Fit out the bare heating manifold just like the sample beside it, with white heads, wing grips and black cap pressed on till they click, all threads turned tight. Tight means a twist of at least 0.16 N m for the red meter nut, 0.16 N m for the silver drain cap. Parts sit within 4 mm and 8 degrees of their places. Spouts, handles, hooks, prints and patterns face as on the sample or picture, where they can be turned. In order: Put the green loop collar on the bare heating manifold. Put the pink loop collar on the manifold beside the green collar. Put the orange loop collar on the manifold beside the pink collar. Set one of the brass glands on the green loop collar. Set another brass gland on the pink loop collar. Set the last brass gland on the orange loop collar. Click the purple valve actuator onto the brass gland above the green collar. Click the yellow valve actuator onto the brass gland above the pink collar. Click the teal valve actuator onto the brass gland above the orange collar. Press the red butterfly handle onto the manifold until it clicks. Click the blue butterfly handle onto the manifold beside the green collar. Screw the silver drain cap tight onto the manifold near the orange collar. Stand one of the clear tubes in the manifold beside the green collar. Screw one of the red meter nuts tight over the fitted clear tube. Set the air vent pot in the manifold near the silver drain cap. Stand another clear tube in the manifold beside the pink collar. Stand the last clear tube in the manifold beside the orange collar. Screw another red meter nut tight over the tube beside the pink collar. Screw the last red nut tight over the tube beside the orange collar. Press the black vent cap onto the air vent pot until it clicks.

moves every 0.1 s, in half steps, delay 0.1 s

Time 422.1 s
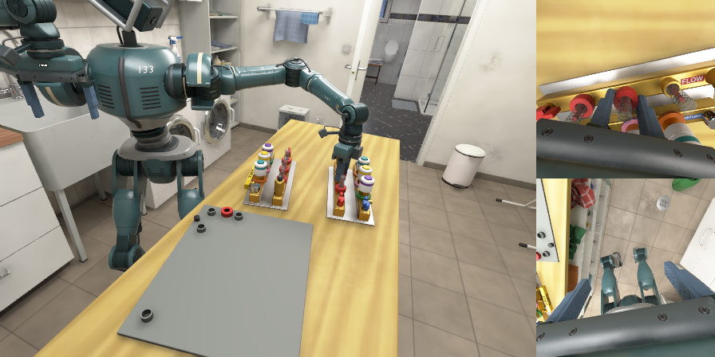C531 R383565409500600500400500492110e309521417 L563620450500600498561501579033e523551512

L500500500500500500500
hold
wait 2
L500500500500498500510
hold
L500500500500500500500
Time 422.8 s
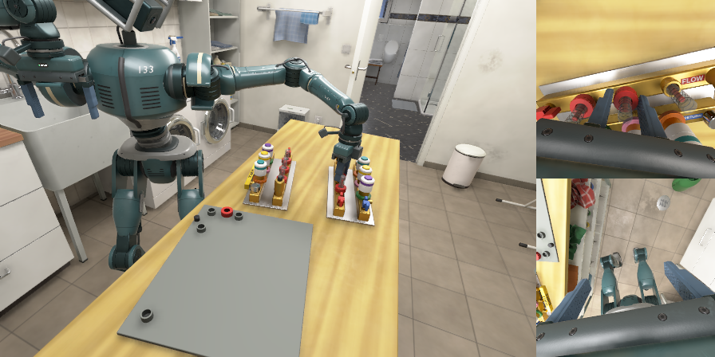C531 R382565409500600500400500492110e309521417 L563620450500600498561502579041e523551512

hold
L500500500500498500500
L500500500502464500500
L500502500502424500500
L500502500502398500500
L500500500500392500500
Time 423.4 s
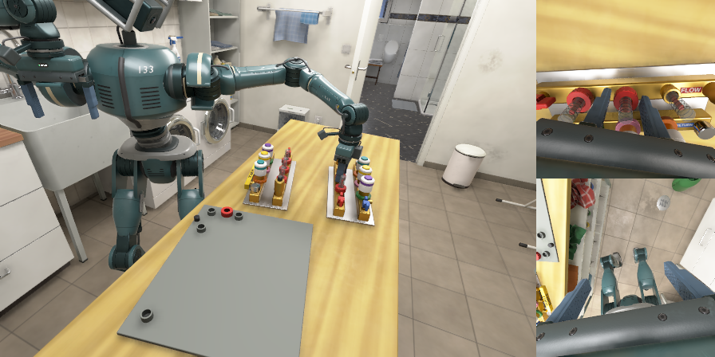C531 R383565409500600500400500492110e309521417 L563620450500600499539501592043e523550511

L500500500500392500500
L500500502500392500500e500504502
L500500500500392500500
L500500498500392498500
L500500500500392498500
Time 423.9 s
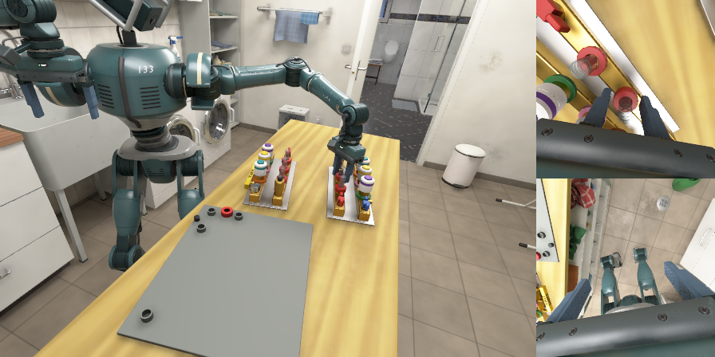C531 R383565409500600500400500492110e309521417 L563620450500600499446501584043e523550511

L500500500500392500500
L500500500498390500500
L500500500500392500500
L500500500500392500500e500500500
L500500500500392500500
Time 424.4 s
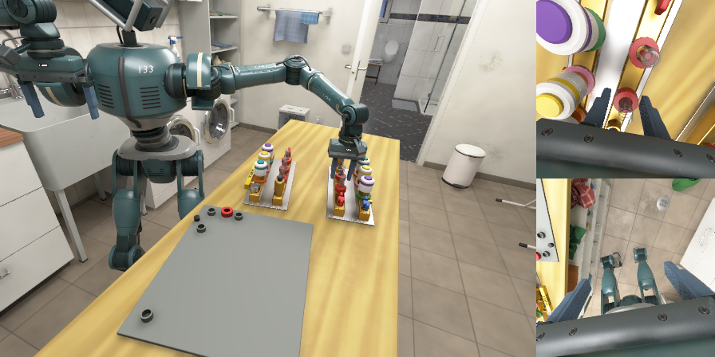C531 R383565409500600500400500492110e309521417 L563620450500600499400500502043e523548511

L500500500500392498500
L498500502500392500500
L500500500500390500500e500500500
L502500500500390500500
L500500500500392500500
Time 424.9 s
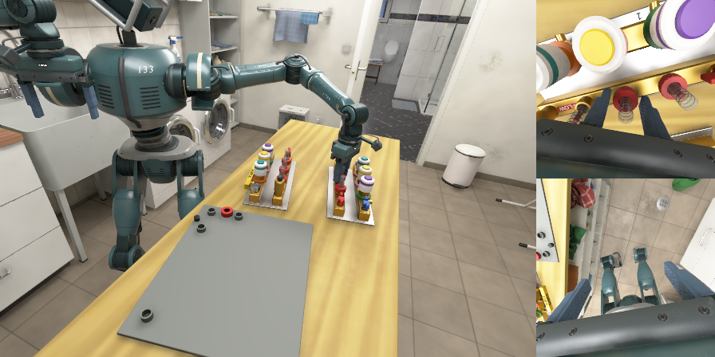C531 R382565409500600500400500492110e309521417 L563620450500600499442499418043e523548511

L500500500500392500500
L500500500500392500500e500500500
L500500500500392500500
L500500500500392500500
L500500500500392500500
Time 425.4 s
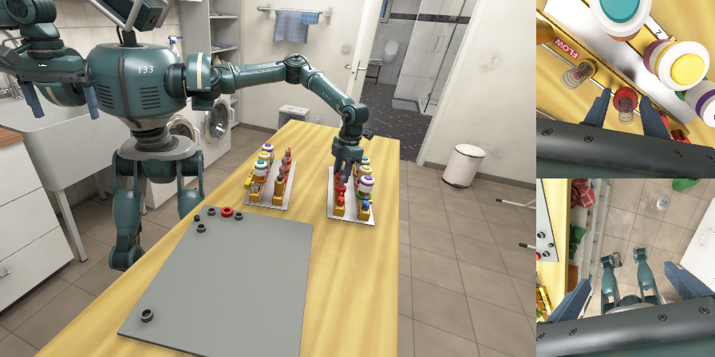C531 R382565409500600500400500492110e309522417 L563620450500600499526499403043e523547510

L500500500500392500500
L500500500502394500500e500502500
L500500500502426500500
L500500500500468500500
hold
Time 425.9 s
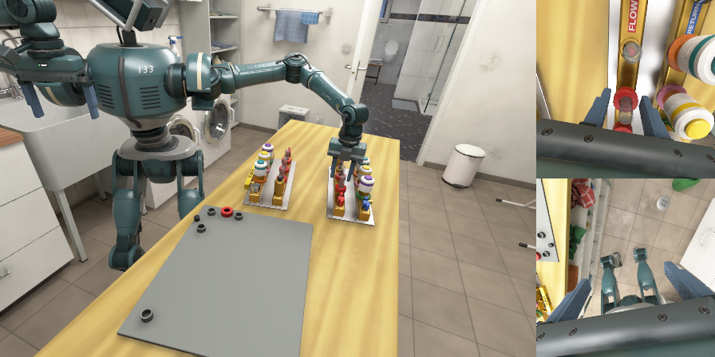C531 R383565409500600500400500492110e309521417 L563620450500600499595500469043e523547510

L500500500500500500460
L500500500500502500460
L500500500500502500460
hold
L500500500500502500500
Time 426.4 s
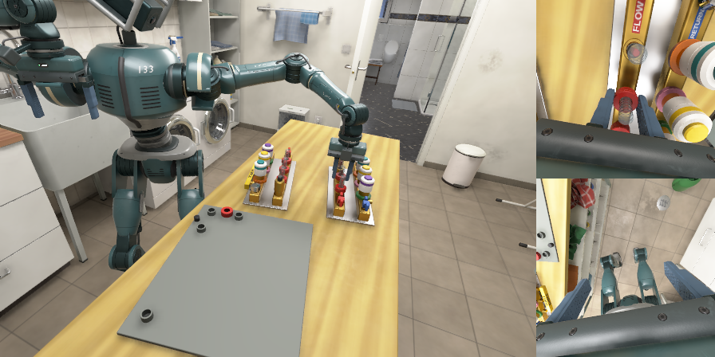C531 R383565409500600500400500492110e309521417 L563620450500600499596500471033e523547510

L500500500500534500500
L500500500500576500500
L500500500500602500500
L500500500500608500500
L500500500500608500500e501510504
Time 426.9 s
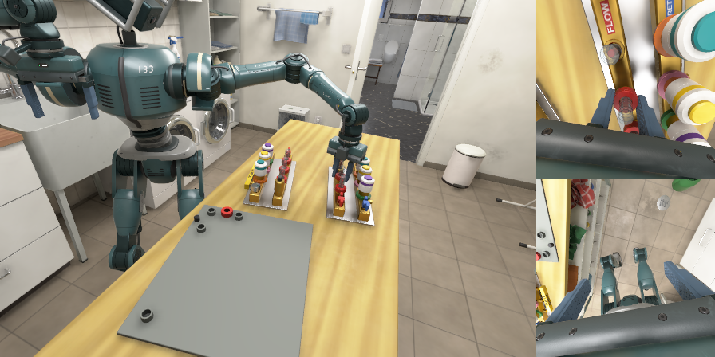C531 R383565409500600500400500492110e309521417 L563620450500600499573499432032e523547510

L500500500500610500500
L500500500500608500500
L500500500500608500500
L500500500500608500500
L500500500500610500500
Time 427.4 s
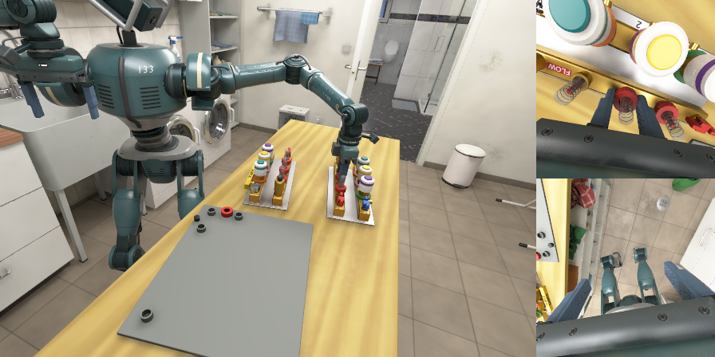C531 R383565409500600500400500492110e309521417 L563620450501600499485499401032e523548511

L500500500500610500500
L500500500502608500500e500508502
L500500500502608500500
L500500500500608500500
L500500500500610500500
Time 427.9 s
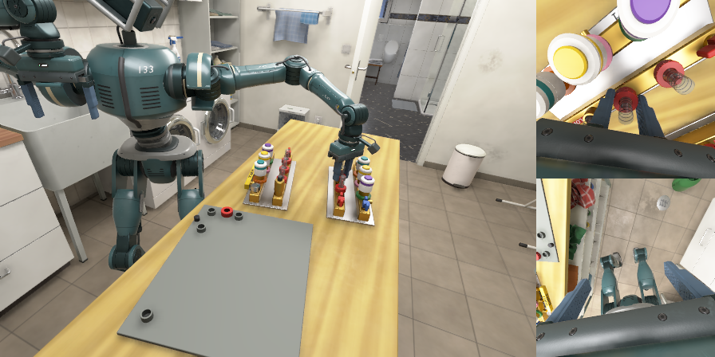C531 R383565409500600500400500492110e309521417 L563620450500600499410500457032e523549511

L500500500502608500500
L500500500502608500500e500510502
L500500500500610500500
L500500500500608500500
L500500500500608500500
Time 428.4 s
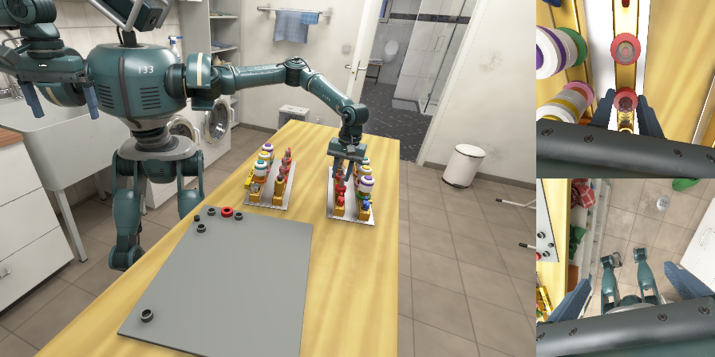C531 R383565409500600500400500492110e309522417 L563620450500600499414501551032e523550511

L500500500500608500500
L500498500500610500500
L500498500500608500500
L500498500500608500500e500506502
L500498500500608500500
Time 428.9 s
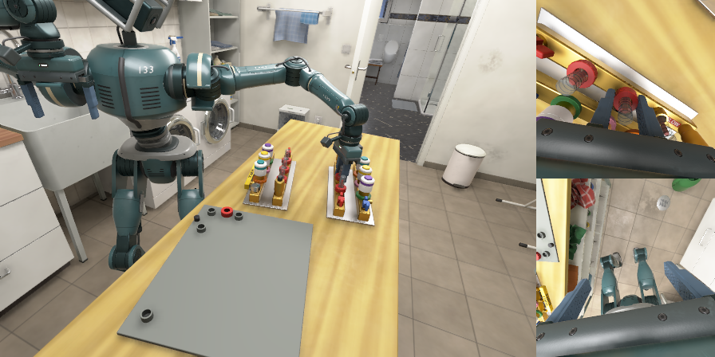C531 R383565409500600500400500492110e309522417 L563621450500600499495501600032e523550511

L500498500500608500500
L500498500500574500500
L500498500500532500500
hold
hold
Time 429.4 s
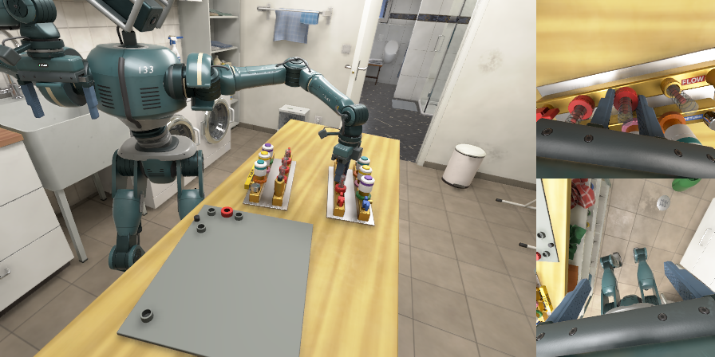C531 R383565409500600500400500492110e309522417 L563621450500600499562501579032e523550511

hold
hold
hold
L500496500
hold
hold
L500496500500500500511
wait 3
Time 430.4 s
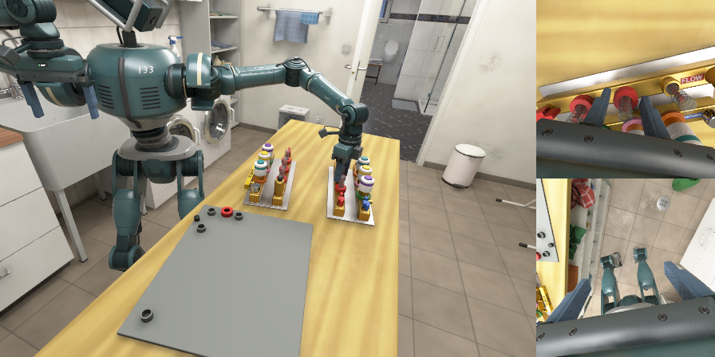C531 R382565409500600500400500492110e309522417 L563620450501600499562501578043e523550511

L500500500500484500500
L498500500500444500500
L498500500500408500500e500504502
L500502500500394500500
L500502500500392500500
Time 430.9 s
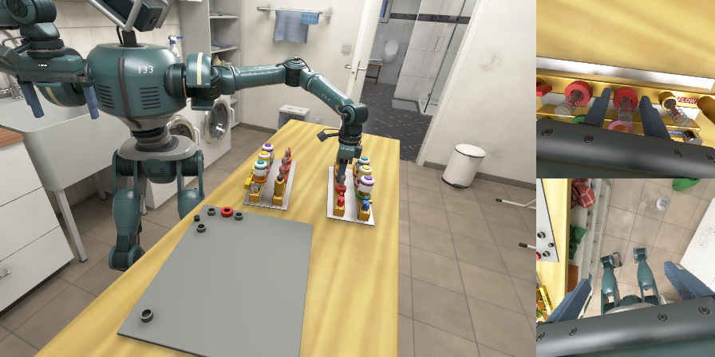C531 R382565409500600500400500492110e309521417 L563620450500600499521501598043e523550511

L500500500500392500500
L500498500500390500500
L500500500500390500500
L500502500500392500500
L500500500500392498500e499502504
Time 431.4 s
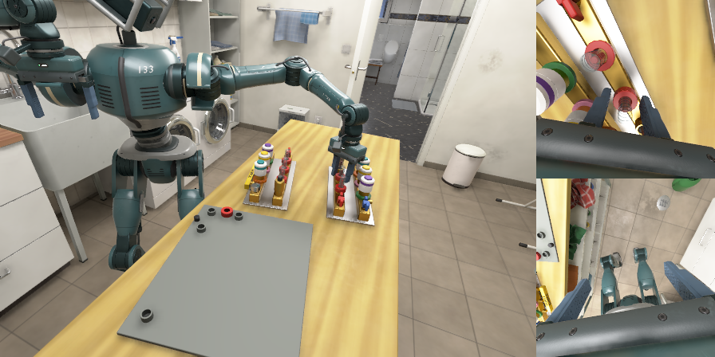C531 R383565409500600500400500492110e309521417 L563620450500600499431500572043e523549511

L500500500500390498500
L500500500500390500500
L500500500500392500500
L500500500500392500500
L500500500500392500500
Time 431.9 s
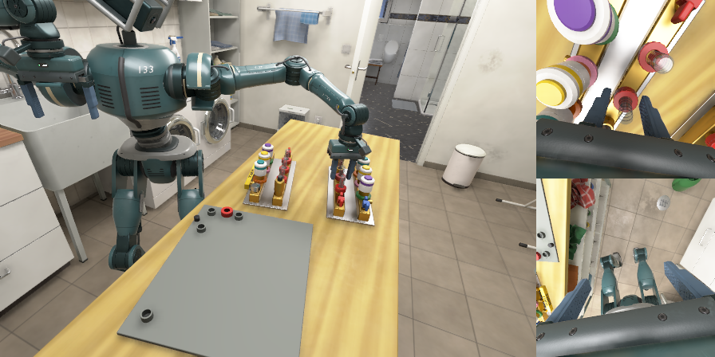C531 R383565409500600500400500492110e309521417 L563620450500600499401500484043e523549511

L500500500500392498500e500498500
L500500500500392498500
L500500500500392500500
L500498500500390500500
L500500500500390500500e500500500
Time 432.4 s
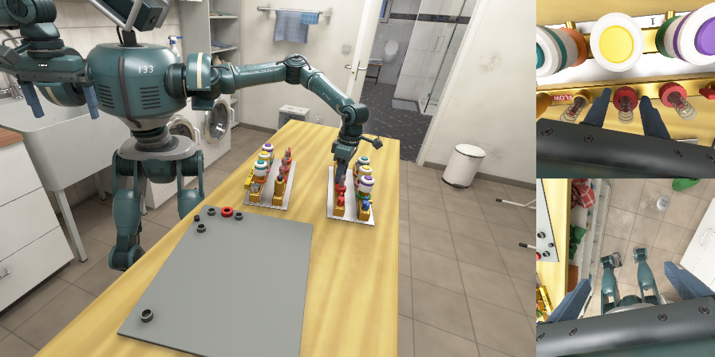C531 R383565409500600500400500492110e309521417 L563620450500600499459499409043e523548510

L500500500500392500500
L500500500500392500500
L500500500500392498500
L500500500500392498500e500498500
L500500500500392500500
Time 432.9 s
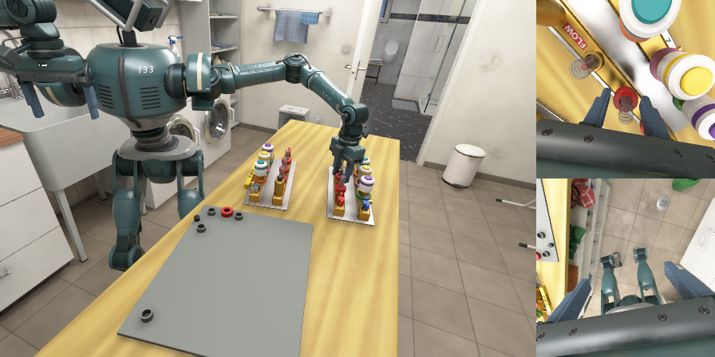C531 R383565409500600500400500492110e309521417 L563620450501600499553499415043e523547510

L500500500500390500500
L500500500500408500500
L500500502500448500500
hold
hold
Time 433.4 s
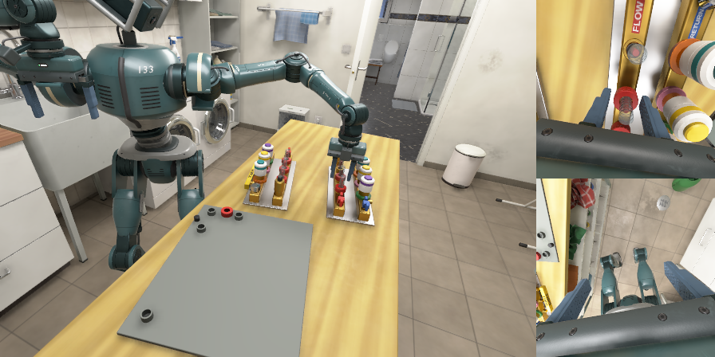C531 R382565409500600500400500492110e309521417 L563620450500600499596499471043e523546510

L500500500500500500460
L500500500500500500460
L500500500500500500460
hold
L500500500500516500500
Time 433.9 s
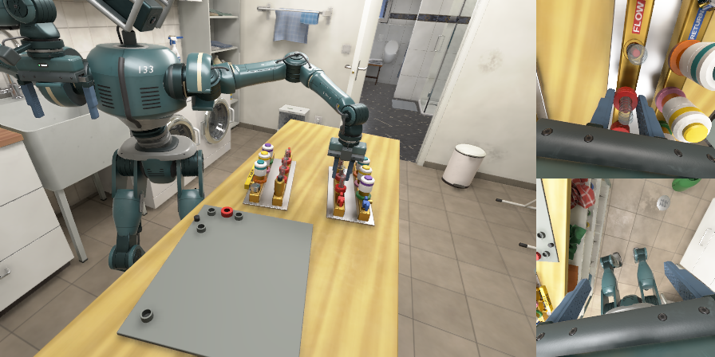C531 R383565409500600500400500492110e309521417 L563620450500600499596499471032e523546510

L500500500500556500500e500506502
L500500500500592500500
L500500500500606500500
L500500500500608500500
L500500500500610500500e501508504
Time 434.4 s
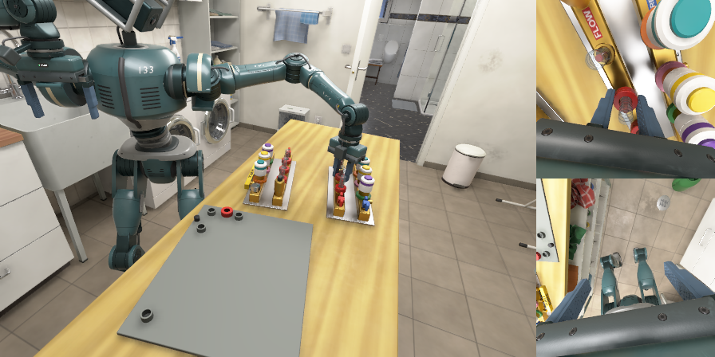C531 R383565409500600500400500492110e309522417 L563620450500600499559499419032e523547510

L500500500500608500500
L500500500500608500500
L500500500500608500500
L500500500500608500500
L500500500502610500500
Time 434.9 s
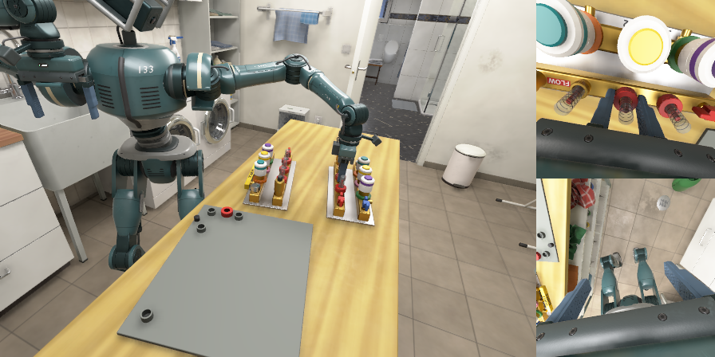C531 R383565409500600500400500492110e309521417 L563620450500600499466499406032e523548511

L500500500502610500500e500508502
L500500500500608500500
L500500500500608500500
L500500500502608500500
L500500500502610500500
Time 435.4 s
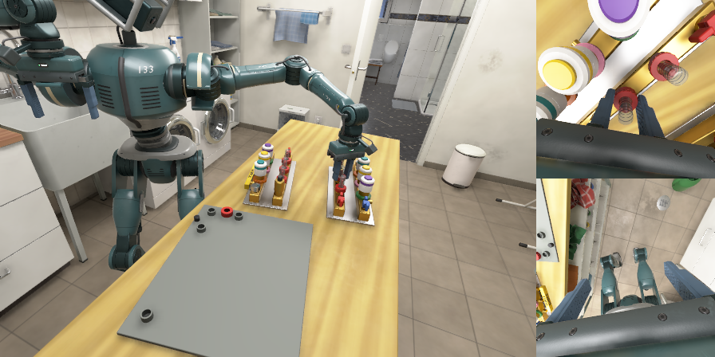C531 R382565409500600500400500492110e309521417 L563620450500600499403500475032e523549511

L500500500500610500500e500506502
L500500500500608500500
L500500500500608500500
L500500500500608500500
L500500500500608500500
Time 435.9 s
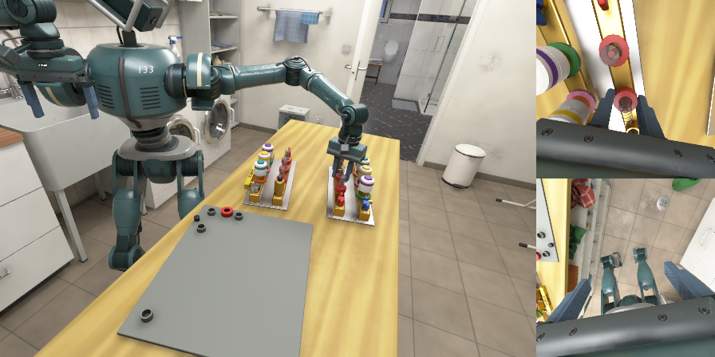C531 R382565409500600500400500492110e309522417 L563620450500600499426501567032e523549511

L500500500500608500500e502508500
L500500500500610500500
L500500500500610500500
L500500500502610500500
L500500500502608500500
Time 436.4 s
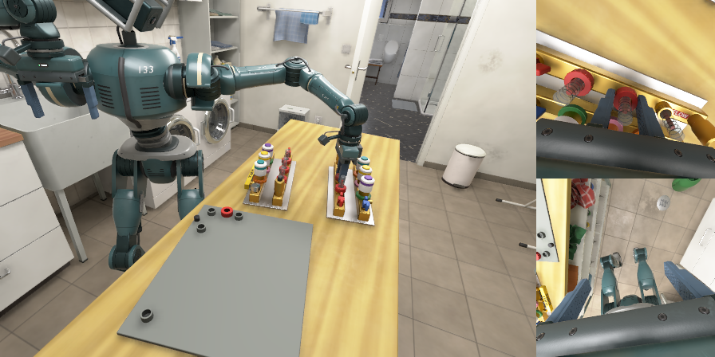C531 R383565409500600500400500492110e309521417 L563621450501600499514501599032e523550511

L500500500500592500500
L500498500502552500500
L500498500502518500500
Le500508502
hold
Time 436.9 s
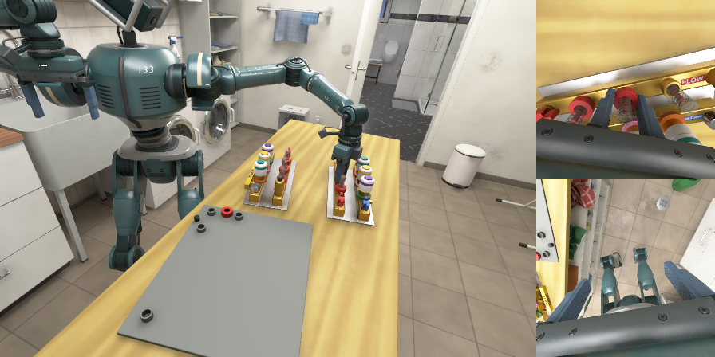C531 R383565409500600500400500492110e309522417 L563621450500600499562501578032e523550511

hold
hold
L500498500500500500511
hold
L500500500
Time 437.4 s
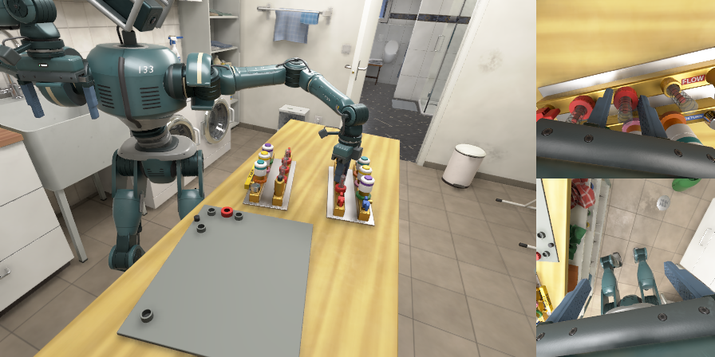C531 R383565409500600500400500492110e309521417 L563620450500600498562501578042e523551512

hold
L500502500502484500500
L500500500502444500500
L500500500500408500500
L500500500500394498500
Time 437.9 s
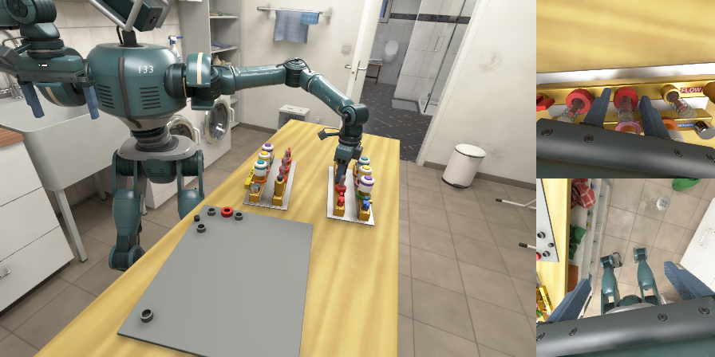C531 R383565409500600500400500492110e309521417 L563620450500600499540501592043e523551511

L500500500500392498500
L500500500500390500500e500500500
L500500500498390500500
L500500500500392500500
L500500500500392500500
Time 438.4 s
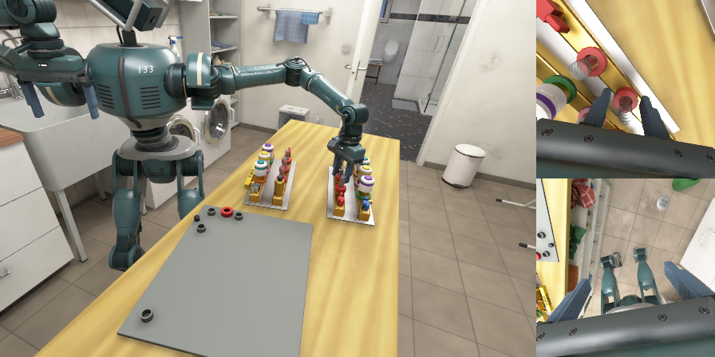C531 R383565409500600500400500492110e309521417 L563620450500600499446501584043e523550511

L500500500500392500500e500502500
L500500500500392498500
L500500500500390498500
L500500500500390500500
L500500500500392500500
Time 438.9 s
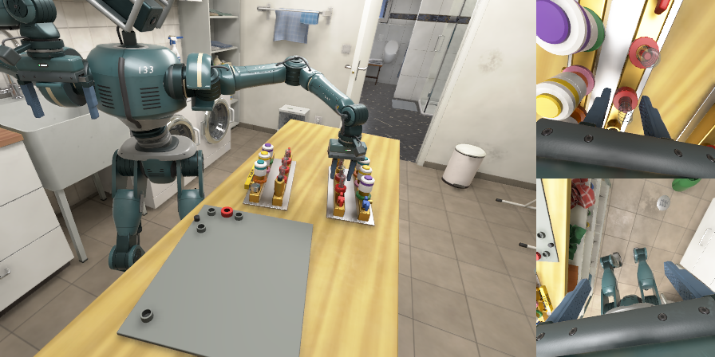C531 R382565409500600500400500492110e309522417 L563620450501600499400501502043e523549511

L500500500500392500500
L500500500500392500500e500500500
L500500502500392500500
L500500500500392500500
L500500500500392498500
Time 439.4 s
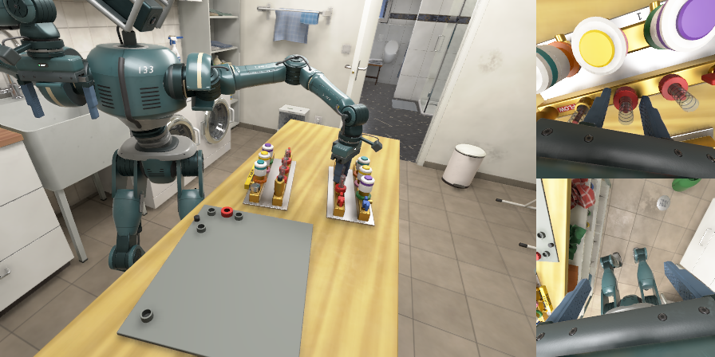C531 R383565409500600500400500492110e309522417 L563621450500600499442499419043e523548510

L500500500500392498500e500502502
L500500500500392500500
L500500500500392500500
L500500500500392500500
L500500500500390500500
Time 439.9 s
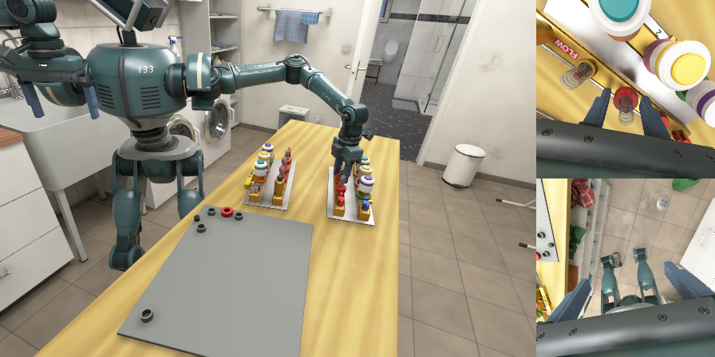C531 R383565409500600500400500492110e309521417 L563621450500600499535499406043e523548510

L500500500500390500500
L500500500500392500500e500500500
L500500500500408500500
L500500500500448500500
hold
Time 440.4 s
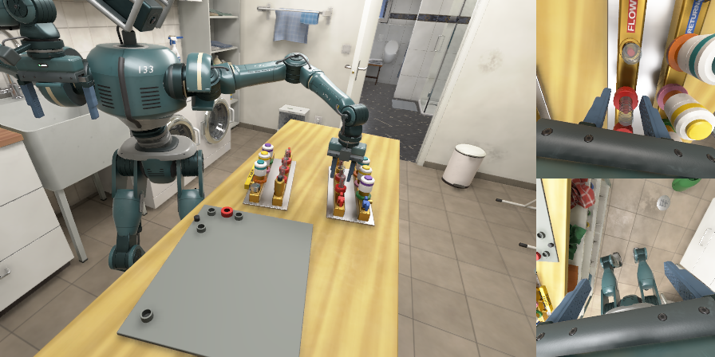C531 R382565409500600500400500492110e309521417 L563620450500600499595500469043e523547510

L500500500500498500500
L500500502500500500460
L500500502500500500460
L500500500500500500460
hold
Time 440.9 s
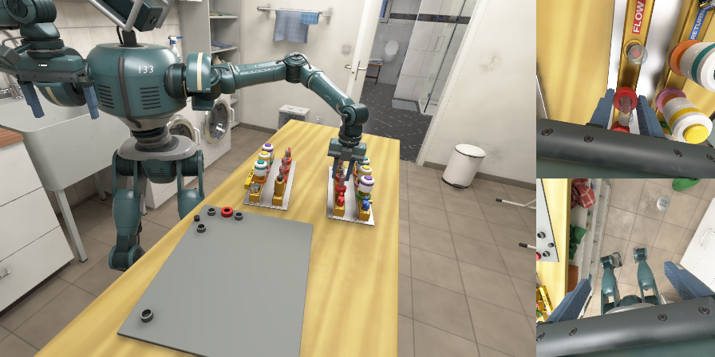C531 R383565409500600500400500492110e309521417 L563620450500600499596499471033e523547510

L500500500500516500500
L500500500500558500500
L500500500500592500500
L500500500500606500500
L500500500500608500500e502508500
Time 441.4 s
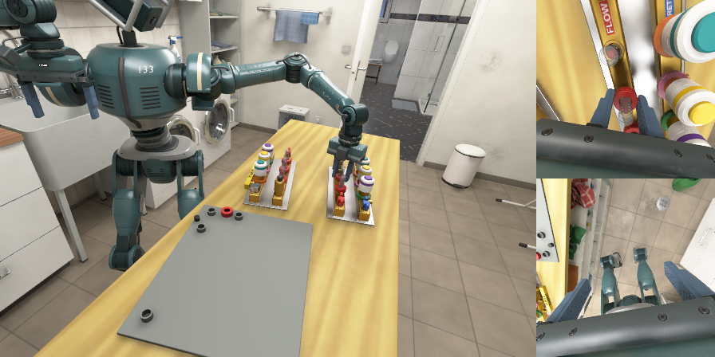C531 R383565409500600500400500492110e309521417 L563620450500600499573499432033e523547510

L500500500500608500500
L500500500500610500500
L498500500500610500500
L498500500500610500500
L498500500500608500500e502512502
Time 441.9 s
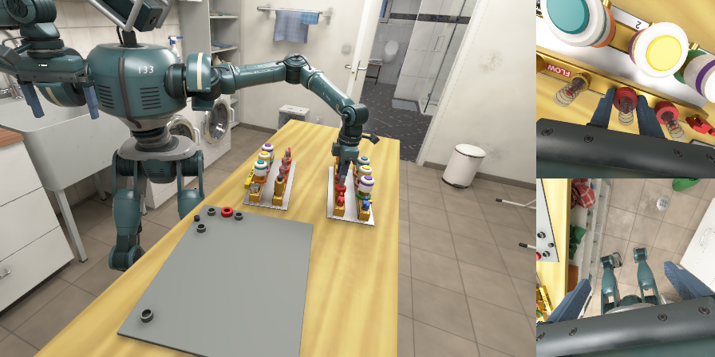C531 R383565409500600500400500492110e309522417 L563621450500600499484499401033e523547510

L498500500500608500500
L498500500500610500500
L498500500502610500500
L500500500502610500500
L500500500500608500500
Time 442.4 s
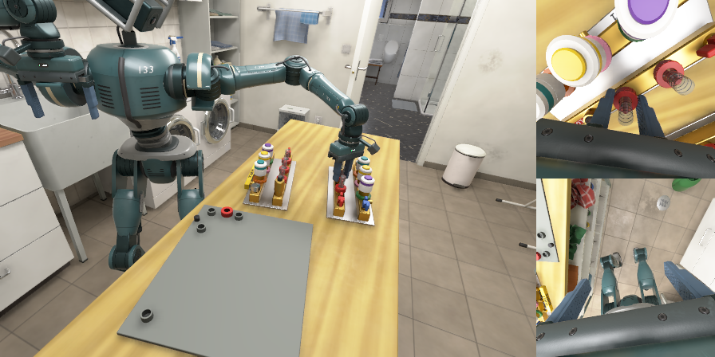C531 R383565409500600500400500492110e309521417 L563621450500600499409500459033e523549511

L500500502500608500500
L500500502502608500500e500506502
L500500500502608500500
L500500500500608500500
L500500500500610500500
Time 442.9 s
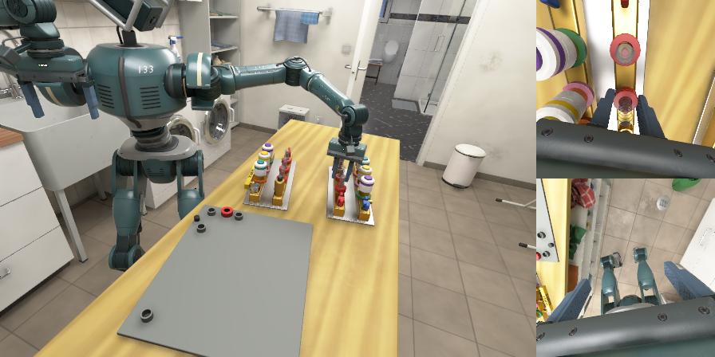C531 R383565409500600500400500492110e309521417 L563621450500600499415501552033e523549511

L500500500500610500500
L500500500500610500500e500506502
L500500500500604500500
L500500500500592500500
L500500500500576500500
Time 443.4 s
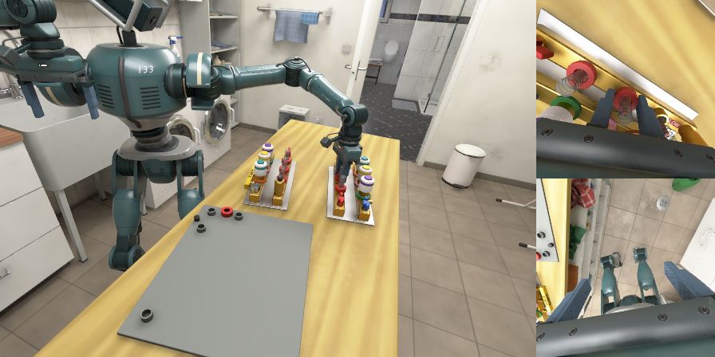C531 R383565409500600500400500492110e309521417 L563621450500600499494501600033e523550511

L502500500500558500500
L502500500500540500500
L502500500500522500500
hold
hold
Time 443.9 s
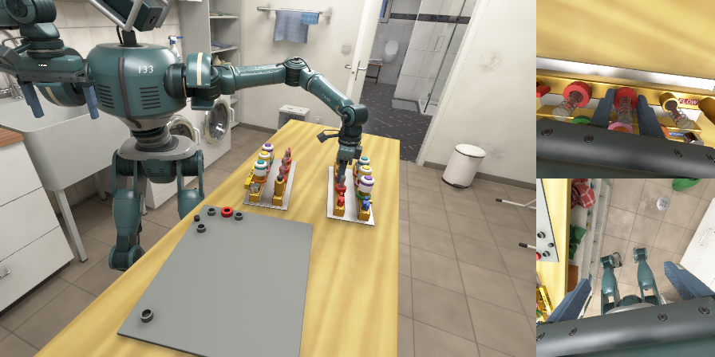C531 R382565409500600500400500492110e309521417 L563621450500600499531501595033e523550511

L500498500500500500512
hold
hold
L500500500
hold
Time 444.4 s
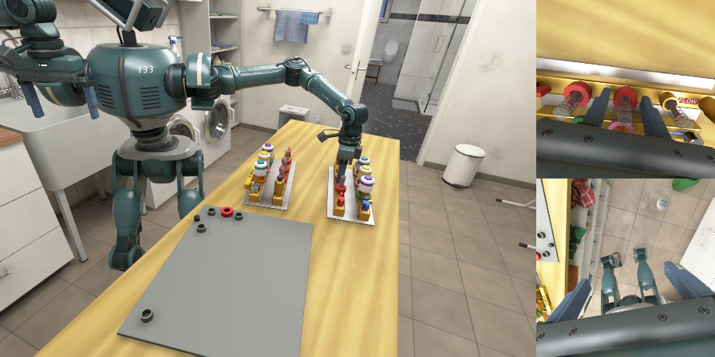C531 R383565409500600500400500492110e309521417 L563621450500600499531501595045e523550511

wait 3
L500502500
hold
L500502500
hold
hold
L500486500
L500470500
L500446498e499502506
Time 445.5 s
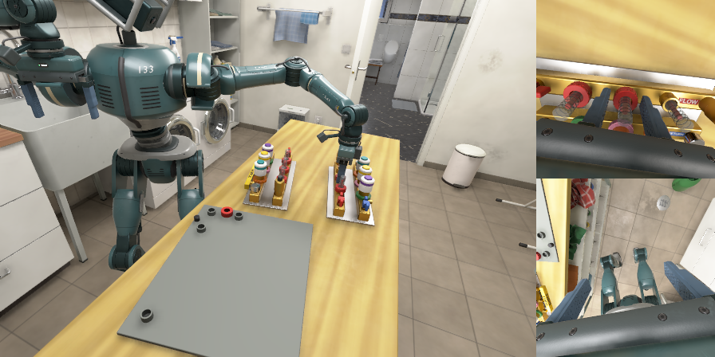C531 R383565409500600500400500492110e309521417 L563620450500600499531501595045e523550511

L498430498
L491430495500498500500
L479442491502494500500
L450454474500490500500
L424462462500488502500
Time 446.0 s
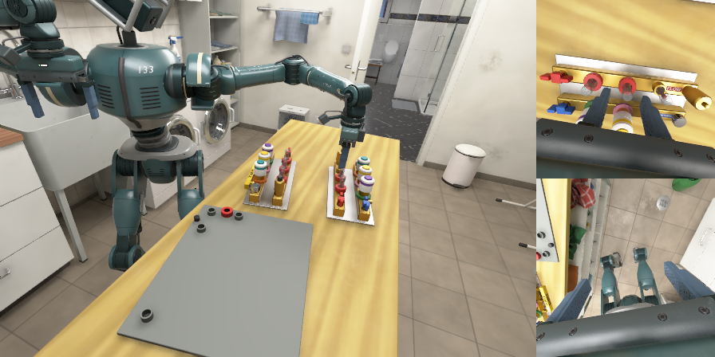C531 R382565409500600500400500492110e309522417 L561604449501600499530501596045e522549513

L407470456500488502500
L399476451500488500500
L397482451500488500500e508512481
L395486452500488502500e510518472
L395490452500488502500e513520460
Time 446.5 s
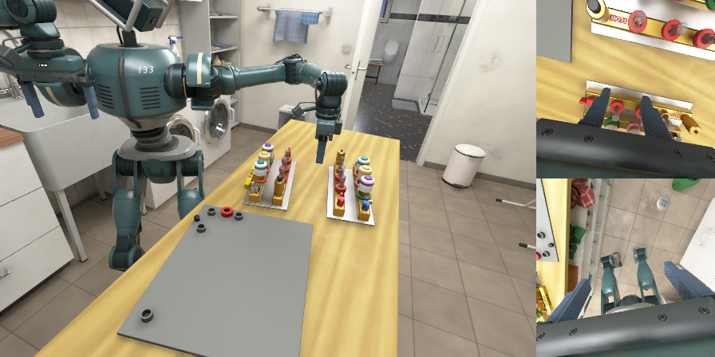C531 R382565409500600500400500492110e309521417 L538597438501600499519500598045e523549511

L393496452500488502500
L395500452500486500500
L395506452500486500500
L393510452500488502500
L393516454498488502500
